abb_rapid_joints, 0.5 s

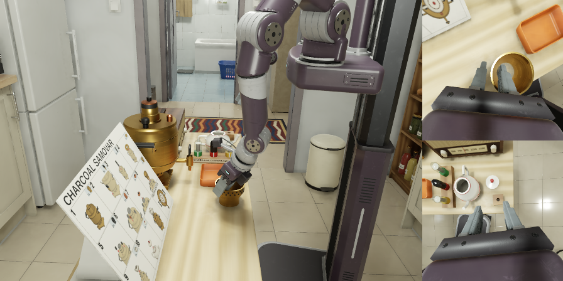R joints 31 5 95 77 126 29 3, 343 -258 185, 47 17 -87, 35 -94 0, 46. L joints 49 50 76 64 122 34 -19, 300 302 66, 45 -21 -87, -43 -90 0, 28. Torso joints 851. Base. Camera 122 1208 608, 21 -90 -38, -97 -24 2
T_ROB_R: MoveAbsJ [31.2,5.4,95.4,77.4,126.2,28.8,2.7], vmax, fine, tool0;
T_ROB_R: g_MoveTo 45.8;
T_ROB_L: MoveAbsJ [48.8,50.4,76.4,63.9,122.0,33.9,-18.9], vmax, fine, tool0;
T_ROB_L: g_MoveTo 28.0;
Set_torso [851.2];
Set_base [0.0,0.0,0.0];

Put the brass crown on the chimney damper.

T_ROB_L: MoveAbsJ [48.7,50.3,76.4,64.0,121.9,33.9,-18.7], vmax, fine, tool0;
T_ROB_L: g_MoveTo 0.0;
Set_base [0.1,0.1,0.0];
